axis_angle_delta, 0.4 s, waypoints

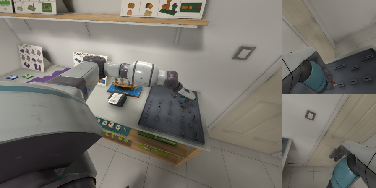R 649 -247 496, 0 0 -100, 100 0 0, 119, tips 21 -14 152, 30 130 154, 6 130 155. L 692 165 106, 5 -8 -100, -71 70 -9, 0, tips 21 -46 154, 25 -64 155, 9 -55 81. Base. Head 48 44. Camera 175 60 640, 49 53 -69, 74 -68 0

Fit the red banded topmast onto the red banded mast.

right position: -0.1 0.0 0.0; rotation: -0.87 -0.48 -0.11 0.1
left position: -4.3 14.8 4.7; rotation: 0.01 0.01 1.00 26.0; thumb: 0.1 -0.8 -0.2; index: 0.1 0.5 -0.1; middle: 0.0 0.0 0.0
base: 0.0 0.0 0.0
